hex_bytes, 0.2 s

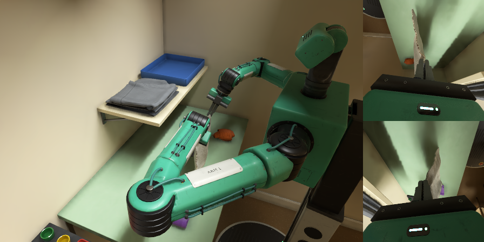R 156 641 1006, -40 91 -11, 87 34 -36, 2. L 69 646 789, 3 84 54, -91 -19 36, 3. Base. Camera 953, 1 56 83, 100 -2 0

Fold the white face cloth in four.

8508438897A783481EFFF8757C087C80A8627FEFEA800800800
